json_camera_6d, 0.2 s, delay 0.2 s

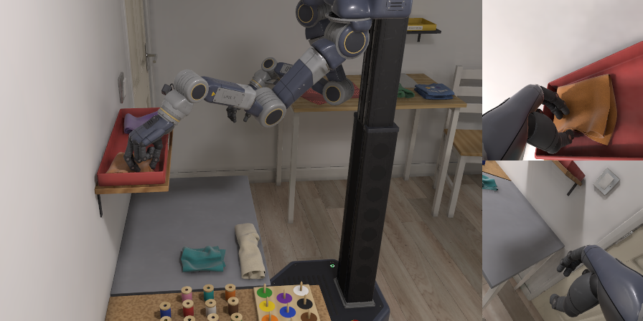R -6 -167 2000, -18 92 35, -85 3 -53, 39, tips 15 20 124, 24 74 125, 6 74 125, -10 41 66, -22 39 59. L -247 12 1290, -8 91 41, 89 -12 43, 26, tips 15 -26 124, 24 -67 125, 6 -67 125, -10 -40 66, -22 -40 60. Base. Camera 942, 0 -90 -44
{"right": {"position": [-0.006, -0.167, 2.000], "rotation": [0.502, 0.389, -0.772, -0.846, 0.034, -0.533], "gripper": 0.039, "thumb": [0.015, 0.020, 0.124], "index": [0.024, 0.074, 0.125], "middle": [0.006, 0.074, 0.125], "ring": [-0.010, 0.041, 0.066], "little": [-0.022, 0.039, 0.059]}, "left": {"position": [-0.247, 0.012, 1.290], "rotation": [-0.442, -0.397, 0.804, 0.894, -0.117, 0.433], "gripper": 0.026, "thumb": [0.015, -0.026, 0.124], "index": [0.024, -0.067, 0.125], "middle": [0.006, -0.067, 0.125], "ring": [-0.010, -0.040, 0.066], "little": [-0.022, -0.040, 0.060]}, "base": [0.000, 0.000, 0.000]}

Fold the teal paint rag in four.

{"right": {"position": [-0.006, -0.167, 2.000], "rotation": [0.502, 0.388, -0.773, -0.846, 0.034, -0.533], "gripper": 0.039, "thumb": [0.015, 0.020, 0.124], "index": [0.024, 0.074, 0.125], "middle": [0.006, 0.074, 0.125], "ring": [-0.010, 0.041, 0.066], "little": [-0.021, 0.039, 0.059]}, "left": {"position": [-0.245, 0.000, 1.285], "rotation": [-0.444, -0.397, 0.804, 0.893, -0.117, 0.435], "gripper": 0.026, "thumb": [0.015, -0.026, 0.124], "index": [0.024, -0.067, 0.125], "middle": [0.006, -0.067, 0.125], "ring": [-0.010, -0.040, 0.066], "little": [-0.022, -0.040, 0.060]}, "base": [0.000, 0.000, 0.000]}
